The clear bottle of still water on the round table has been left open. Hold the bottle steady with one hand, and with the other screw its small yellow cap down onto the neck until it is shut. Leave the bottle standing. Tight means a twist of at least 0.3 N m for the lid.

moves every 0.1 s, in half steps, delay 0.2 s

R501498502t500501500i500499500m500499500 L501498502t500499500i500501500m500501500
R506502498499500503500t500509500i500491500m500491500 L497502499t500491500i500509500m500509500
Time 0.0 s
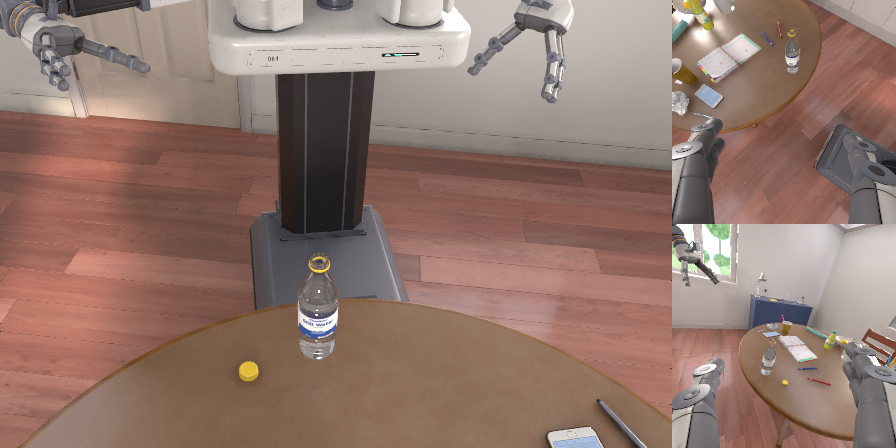C541 R417605455581519445451473417126t500425646i512574647m488574647e386594505 L579610472463582456435511575126t500575645i512426647m488426647e589569519

R512508490497498509500t500512500i500488500m500488500 L492506494499500503500t500488500i500512500m500512500
R524518478492498519500t500511500i500489500m500489500 L483518486497500505500t500489500i500511500m500511500
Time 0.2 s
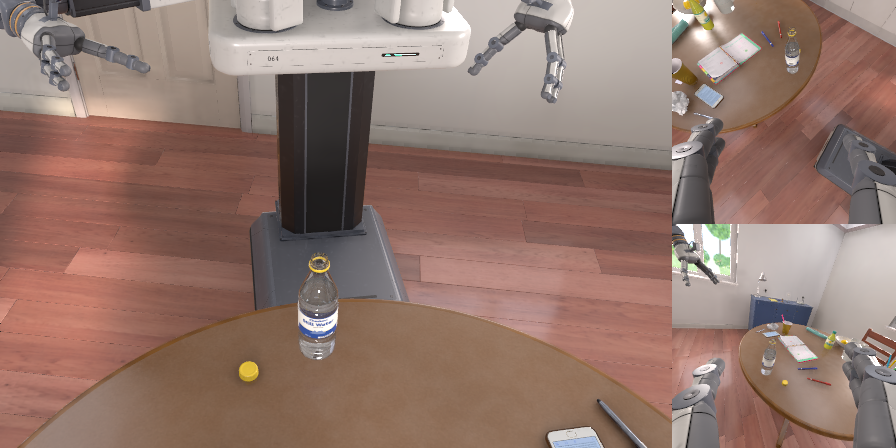C541 R417606455581519445451473417126t500426646i512573647m488573647e386594505 L579610472463582456435511575126t500574646i512427647m488427647e589569519

R537528465487496531500t500508499i500490499m500490499 L474528479496500508500i500499500m500499500
R550540453484494541500t500506500i500489500m500489500 L463540470496502508500t500493502i500506501m500506501
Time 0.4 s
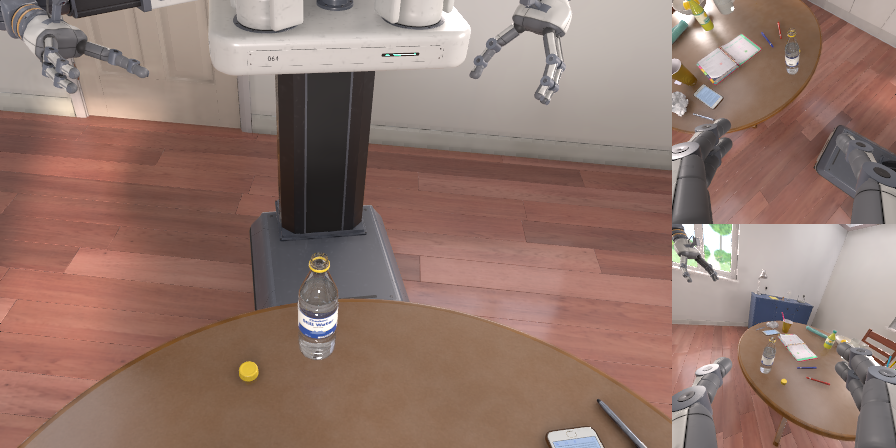C541 R419608452580523445453467418108t500437646i512562647m488562647e388594503 L577612470462581455435511575109t500564646i512438647m488438647e589570518

R558550444482492548500t500506500i500489500m500489500 L454550462495502510500t500502500i500504500m500504500
R563556440480490550500t500506500i500488500m500488500 L448558456495502510500t500500499i500503499m500503499
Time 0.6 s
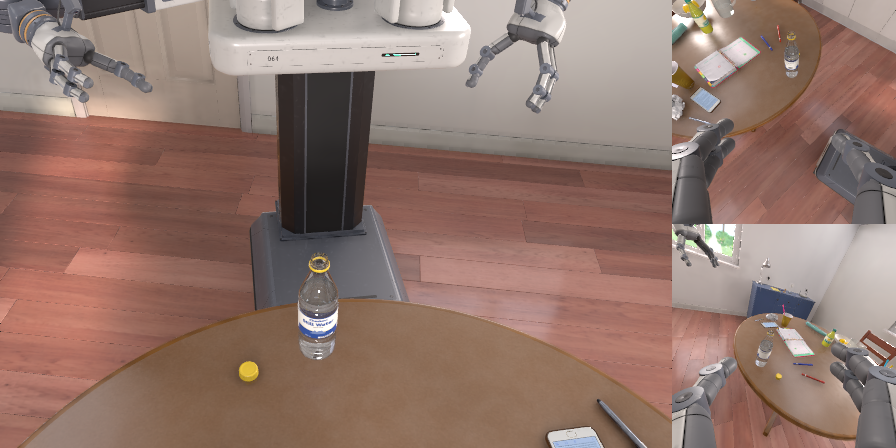C541 R422611449579528445458460419101t500440646i512557647m488557647e391594502 L575614468460580455435510575108t500562646i512436647m488436647e588572518

R564558438480486550500t500507500i500489500m500489500 L445562452495500510500t500499498i500501499m500501499
R564560438483484552500t500508500i500489500m500489500 L440564450495500510500t500492501i500506501m500506501
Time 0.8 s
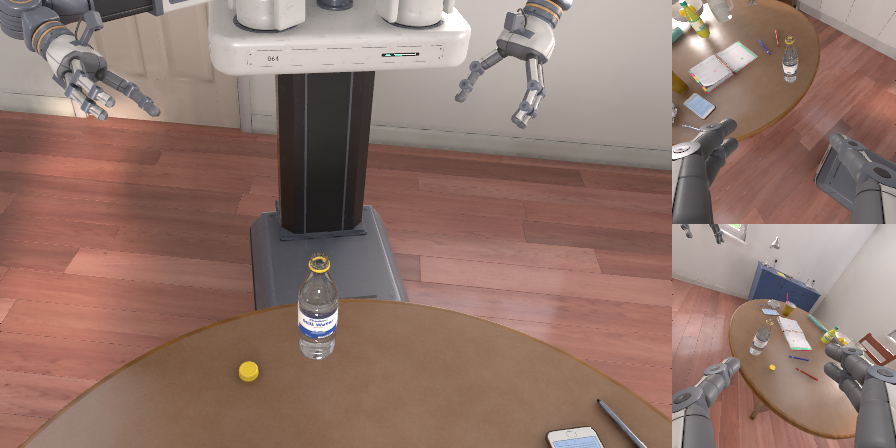C541 R428616443575538446469448420091t500443646i512551647m488551647e397593497 L570620464457577454435509576103t500561647i512441647m488441647e586577515

R562560438483484552500t500509500i500488500m500488500 L437566449495500510500t500477501i500518501m500518501
R563562440485482551500t500509500i500495500m500495500 L437566449493502511500t500496501i500504501m500504501
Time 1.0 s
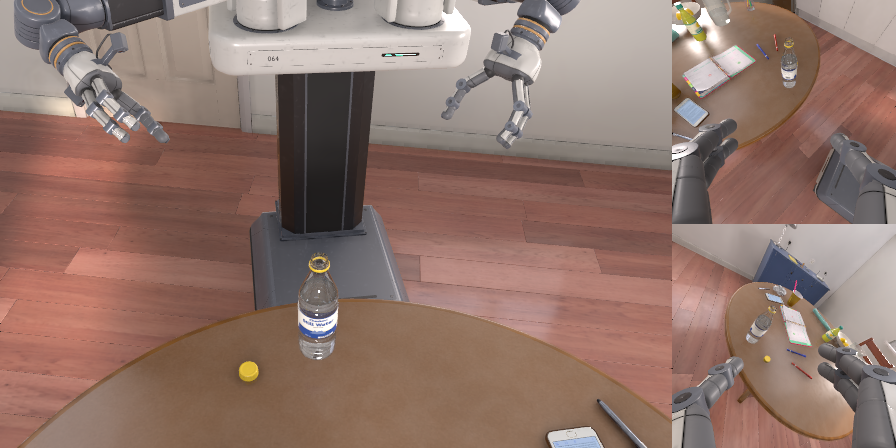C541 R436625435569550447487437423077t500449646i512542647m488542647e408594488 L562628458453575452435508576099t500559646i512442647m488442647e581586510

R563564440487480550500t500509500i500495500m500495500 L439568448493502511500t500507499i500494499m500494499
R560564439487478550500t500508500i500497500m500497500 L439568448495500510500i500490499m500490499
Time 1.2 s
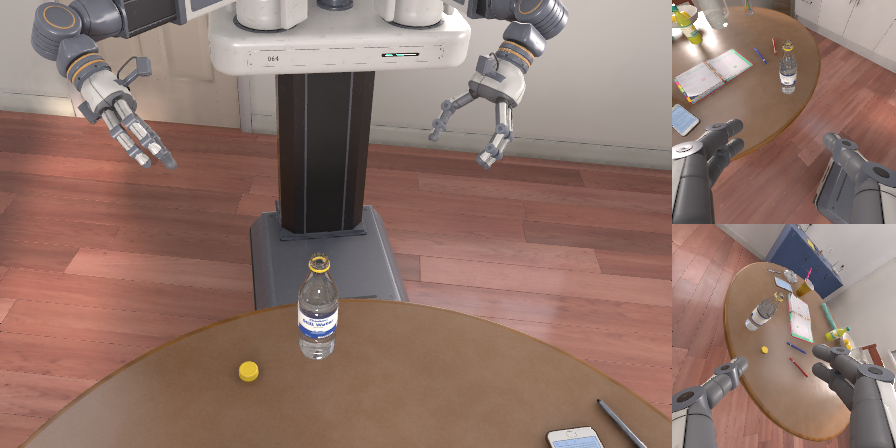C541 R442631429563559449504432427065t500454646i512536647m488536647e416595483 L556635452450572451435507576077t500546647i512452648m488452648e577593506

R559566441488476548500t500501500i500499500m500499500 L437568449495500510500
R557570442490474547500t500509499i500491499m500491499 L437566449495500510500
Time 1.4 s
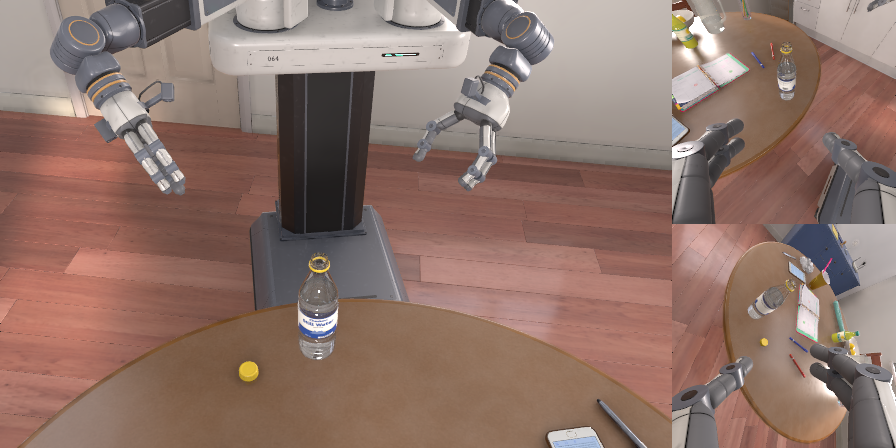C541 R447637424557565450517431429061t500458646i512536647m488536647e420596479 L551641448448570450435506576092t500555647i512446648m488446648e576596504

R555572443492474549500t500504500i500498500m500498500 L439566448495500510500
R553572443492472549500t500505500 L440566450493502511500
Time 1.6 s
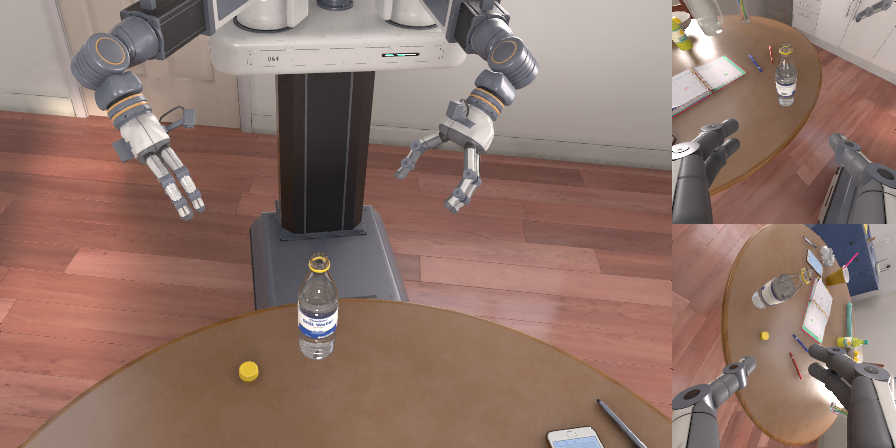C541 R452644418550572452534433435058t500460646i512534647m488534647e428598473 L545648442446567449435505576099t500559646i512443647m488443647e572603499

R552576446494470548500 L438566450493502511500
R549580449496470547500i500502500m500502500 L441564452495500510500
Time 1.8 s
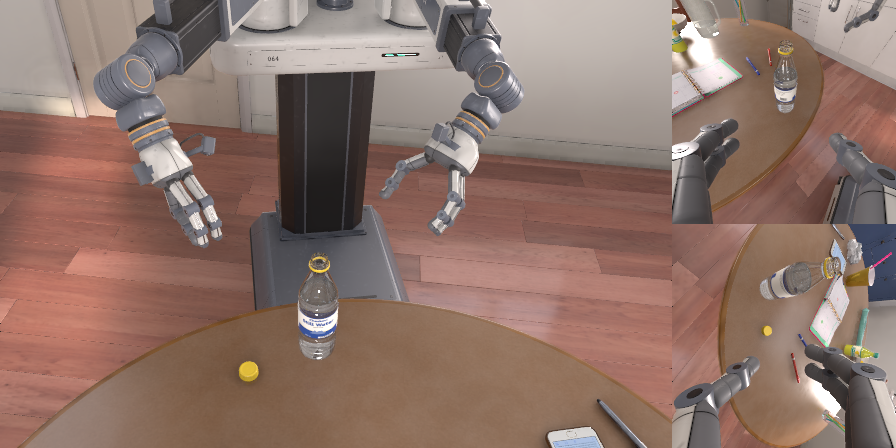C541 R459654410540580456556440442050t500465646i512531647m488531647e440603462 L537657436443563448435504576099t500559646i512442647m488442647e567613492

R546582452500470546500 L446562454495500510500
R539582456502468546500 L449558459495502510500
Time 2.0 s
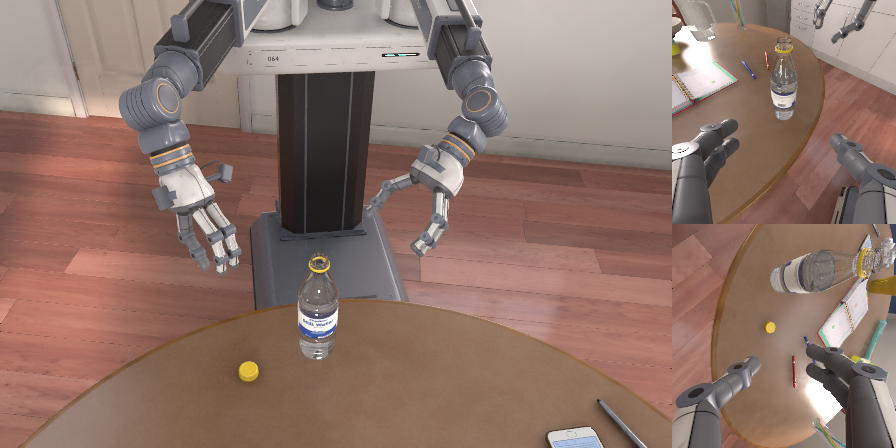C541 R463660406533584458567448448050t500466646i512532647m488532647e444605459 L532662432441561447436503576099t500559646i512442647m488442647e565617490

R532580462504466545500 L455552464495502510500
R523574472503468541500 L461542468495500510500
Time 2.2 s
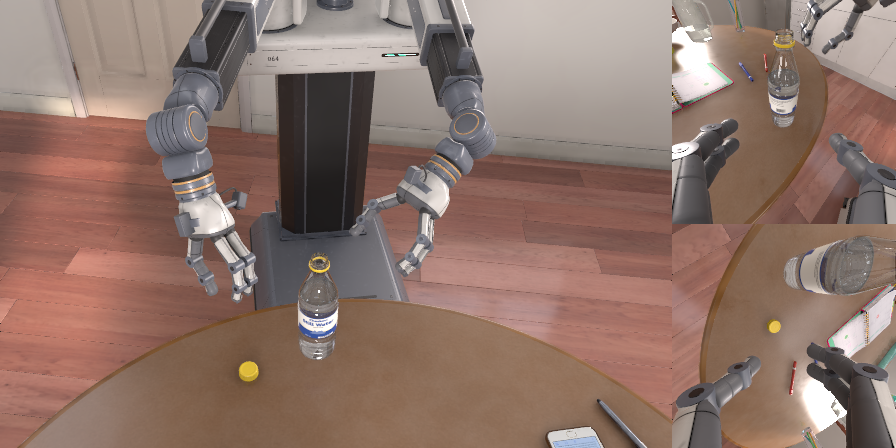C541 R467669401524589461580460456050t500466646i512533647m488533647e452610452 L526668427438558447436502576099t500559646i512442647m488442647e561624485

R514564479503470537500 L469534474495500510500
R508548487505476528500 L477524482496500508500
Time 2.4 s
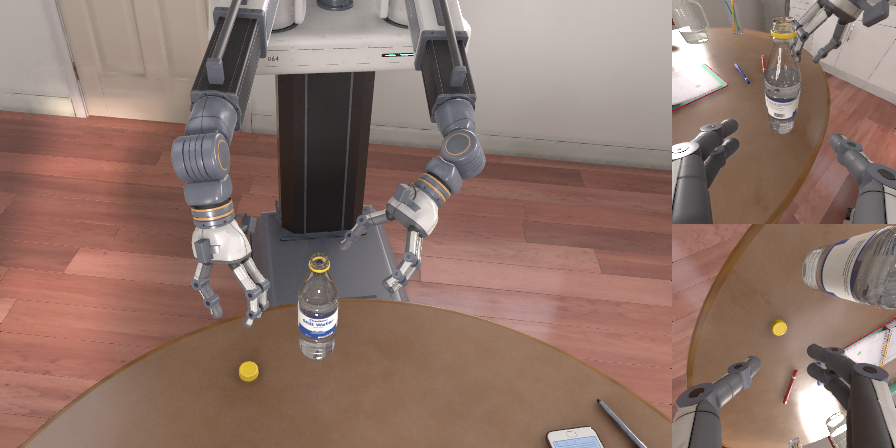C541 R470679397512593465592477468050t500466646i512533647m488533647e463618443 L521675422436554446436501577099t500559646i512442647m488442647e558633480

R504532492504484520500 L486516490497500505500
R502516499504492511500 L492506496
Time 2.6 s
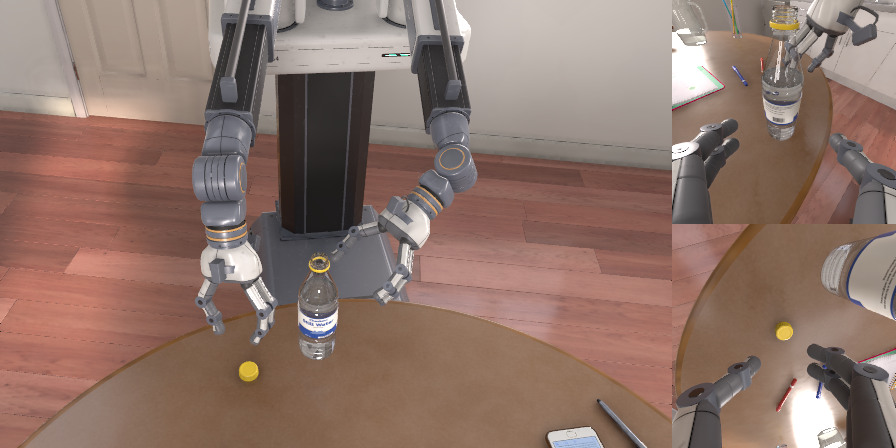C541 R470684395506594467596485475050t500466646i512533647m488533647e465620441 L519677420434552445436500577099t500559646i512442647m488442647e557635478

R501504502502496506500
hold
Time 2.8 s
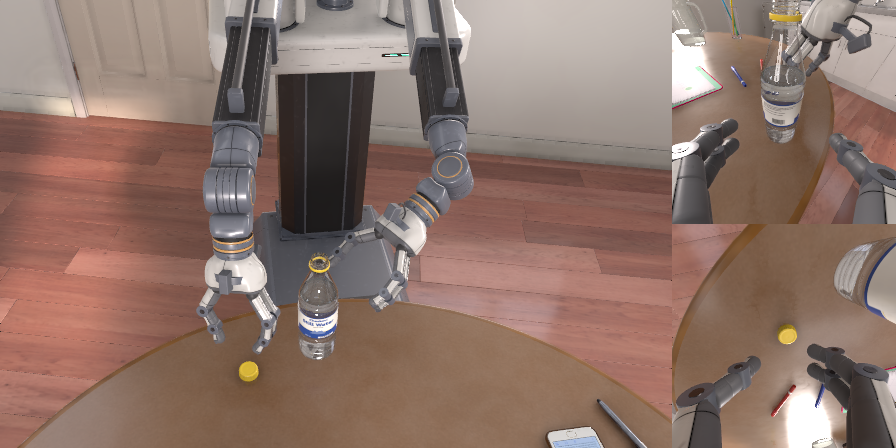C541 R471687395502595469598491480050t500466646i512533647m488533647e468623439 L517679419434551445436500577099t500559646i512442647m488442647e556638477

L501498502
hold
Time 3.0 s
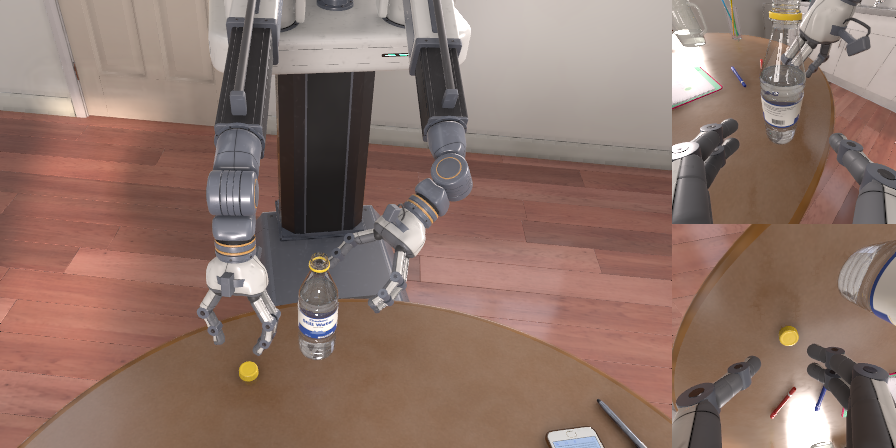C541 R471687395501595469598493481050t500466646i512533647m488533647e469624438 L517679419434550445436500577099t500559646i512442647m488442647e556639477

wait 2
R499494503 L499494504
R499494504
hold
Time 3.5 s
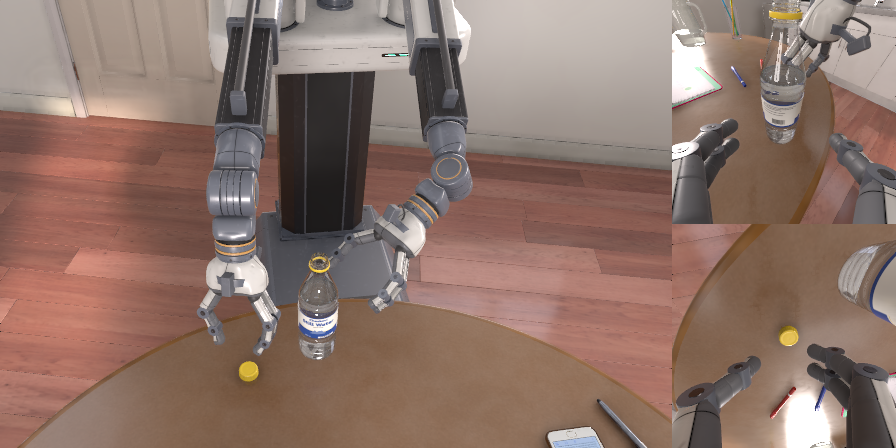C541 R471687395501595469598493481050t500466646i512533647m488533647e469624438 L517679419434550445436500577099t500559646i512442647m488442647e556639477

L501496502
hold
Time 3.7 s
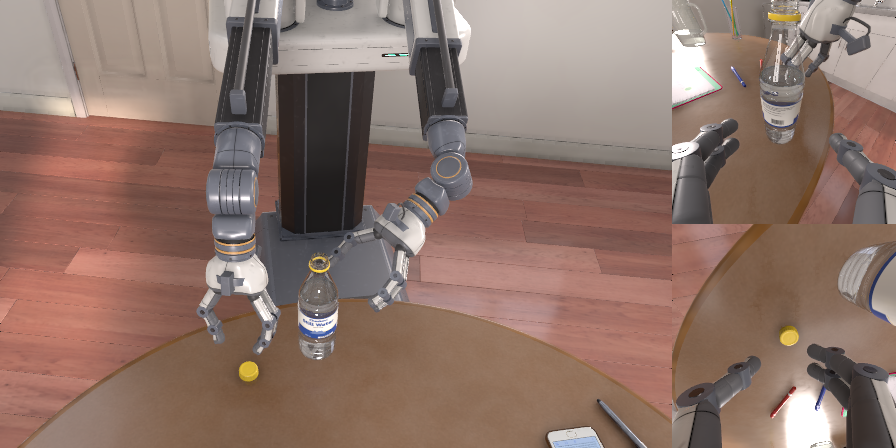C541 R471687395501595469598493481050t500466646i512533647m488533647e469623438 L517679419434550445436500577099t500559646i512442647m488442647e556638477

hold
R503502497t500501500i500499500m500499500 L494502494t500494500i500504500m500504500
R508510493t500506499i500496499m500496499 L486508483i500510500m500510500
R512524490t500503500i500497500m500497500 L474516472
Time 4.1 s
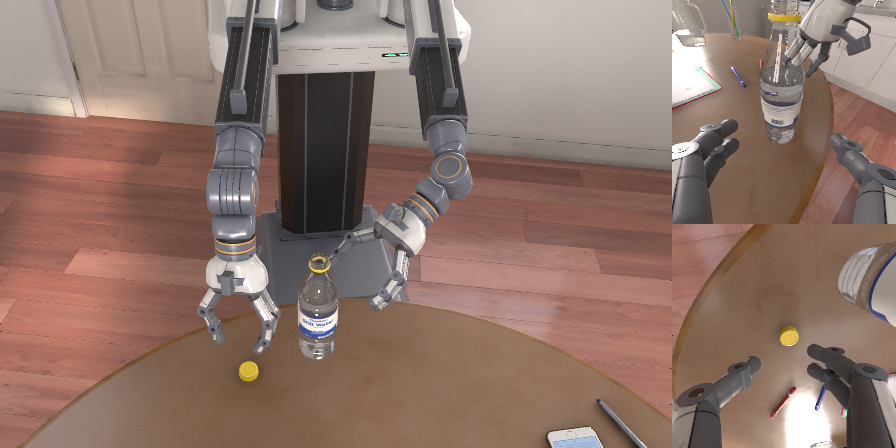C541 R471687395501595469598493481050t500466646i512533647m488533647e469623438 L517678419434550445436500577099t500559646i512442647m488442647e556638477

R510534491t500507499i500495499m500495499 L466522467i500504500m500504500
R507540489t500499500i500499500m500499500 L462528466i500503500m500503500
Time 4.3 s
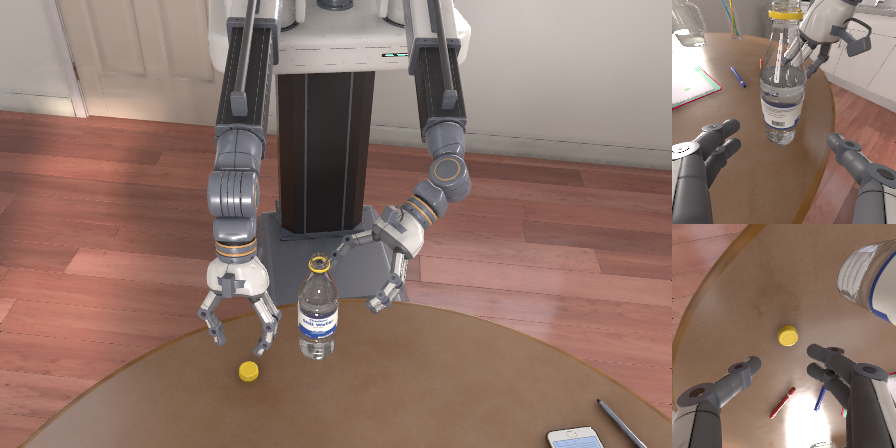C541 R472689394501595469598493481046t500469645i512531646m488531646e470626437 L515680417434550445436500577089t500554646i512448647m488448647e553640474

R504540492 L462528468t500499500
R503538495 L464524472t500497500
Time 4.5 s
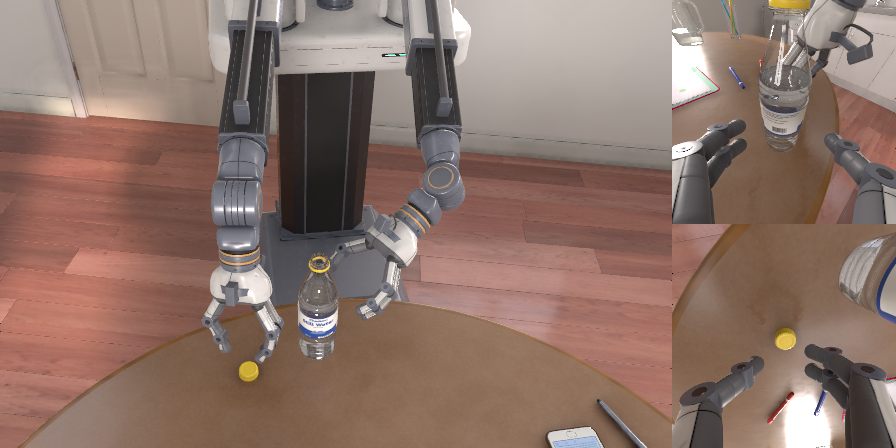C541 R472692393501595470598493481043t500470645i512530646m488530646e470627436 L513682414433550445436500577085t500553646i512451647m488451647e552641472

R501530496t500499500 L469520476498500501500t500499500i500500499m500500499
R501522497 L478514484t500494500i500504500m500504500
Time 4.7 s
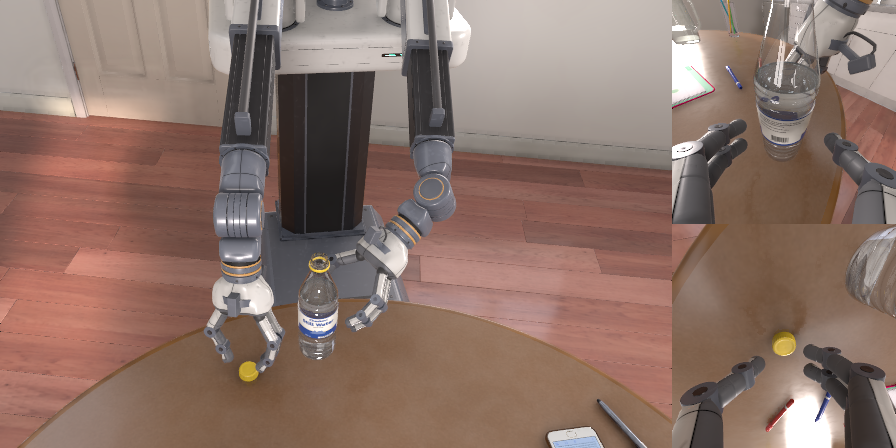C541 R473696392501595470598493481042t500470645i512529646m488529646e471631435 L509685411433551445436500577084t500553646i512452647m488452647e549644468

R500512500 L486508490t500497500i500499500m500499500
R500504500 Lt500493500i500504500m500504500
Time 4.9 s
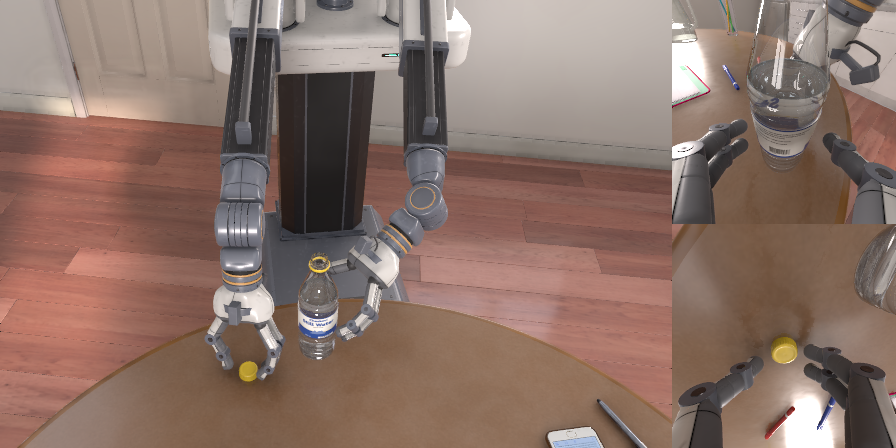C541 R473700391501595469598493481043t500469645i512529646m488529646e471634434 L505687408433550445436500577082t500552646i512453647m488453647e546647466

Lt500500499i500499500m500499500
Lt500501500i500499500m500499500
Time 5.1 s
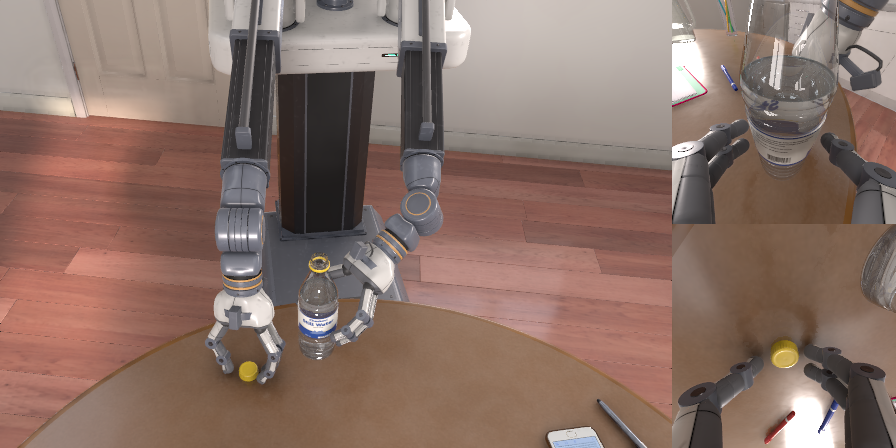C541 R473701391501595469598493481043t500469645i512529646m488529646e471636434 L504689407433550445436500577078t500549646i512454647m488454647e545648464

Rt500499501
Lt500501500
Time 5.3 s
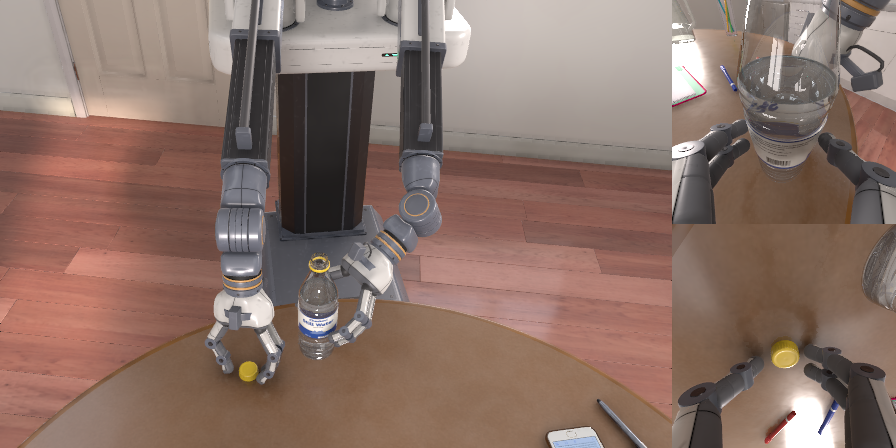C541 R473702391501595469598493481043t500470645i512529646m488529646e471636434 L504689407433550445436500577075t500547645i512454647m488454647e544648464

Lt500495500i500505500m500505500
R501500502t500499501 L498498501
Li500505500m500505500
Lt500496500i500505500m500505500
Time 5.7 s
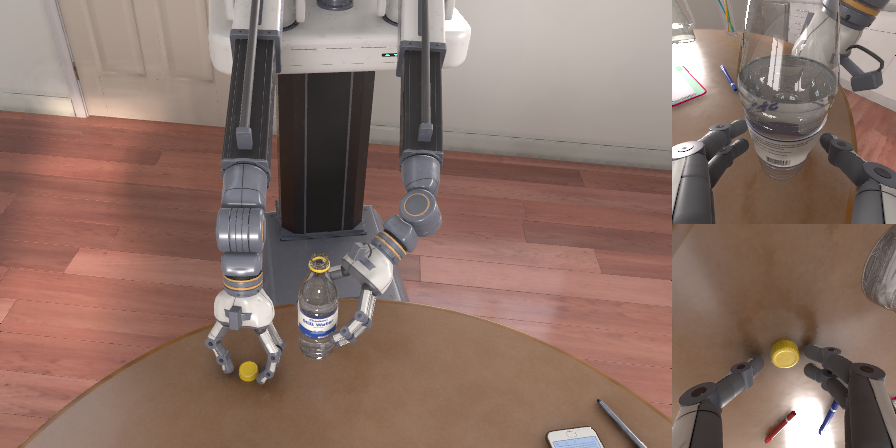C541 R473701391500595469598493481043t500469645i512529646m488529646e471636434 L504689407433550445436500577074t500546646i512455647m488455647e544648464

Lt500496500i500505500m500505500
R500500500 Lt500496500i500505500m500505500
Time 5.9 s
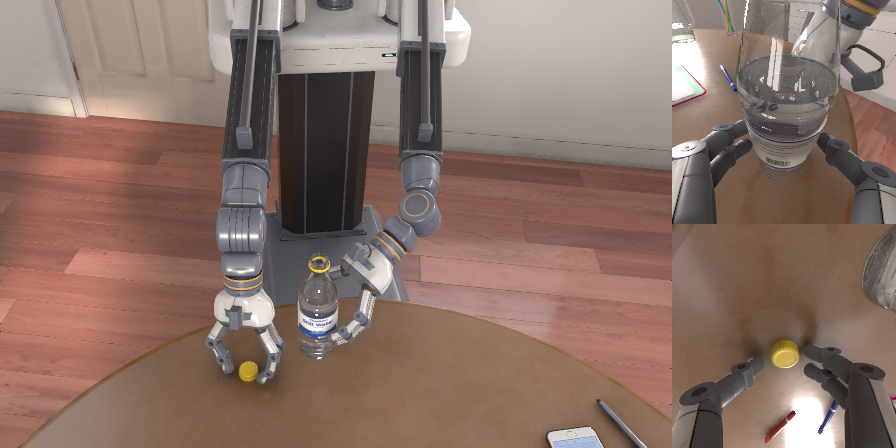C541 R473701391500595469598493481043t500469645i512529646m488529646e471636434 L503689406433550445436500577069t500544646i512458647m488458647e544648464

Lt500495500i500505500m500505500
Rt500498500 Lt500495500i500499500m500505500
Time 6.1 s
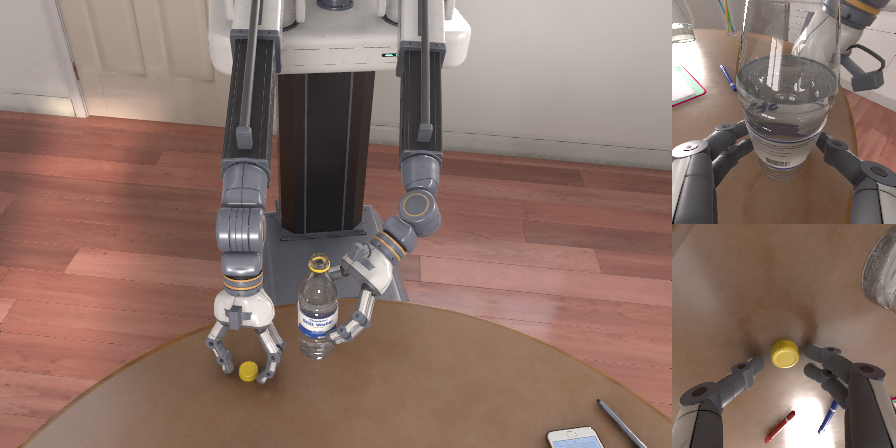C541 R473701391500595469598493481043t500469646i512529646m488529646e471636434 L503689406433550445436500577063t500541646i512461647m488461647e544648464

R501500502i500492500 Lt500500499i500499500m500501500
Rt500503500i500493501 Lt500493499i500506499m500505499
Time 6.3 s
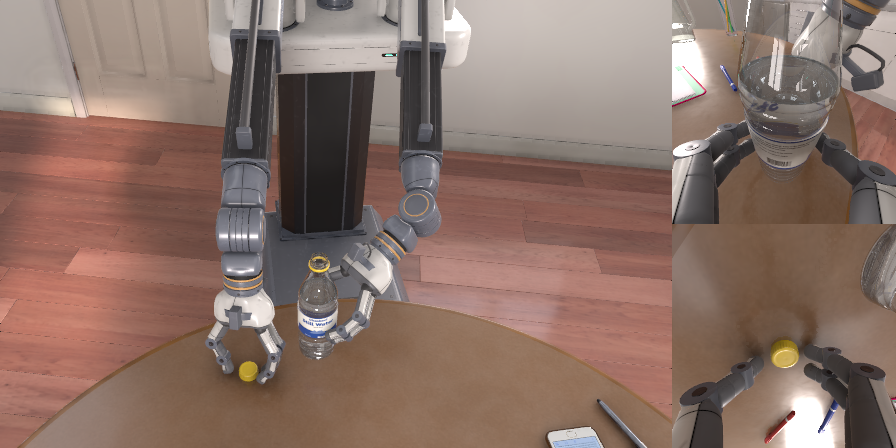C541 R473701391500595469598493481043t500469646i512529646m488529646e471636434 L503689406433550445436500577060t500540646i512462647m488463647e544648464

Rt500507502i500493501 Lt500485497i500513498m500511498
Ri500492500 Lt500479496i500517497m500516497
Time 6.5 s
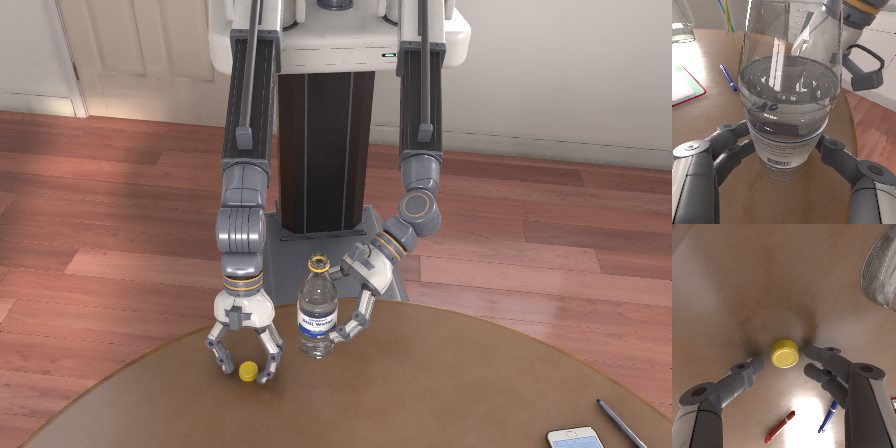C541 R473701391501595469598493481043t500469645i512528646m488529646e471636434 L503689406433550445436500577060t500539646i512461647m488463647e544648464

Ri500491499 Li500515498
Rt500504501i500491499 Lt500479495i500517497m500517497
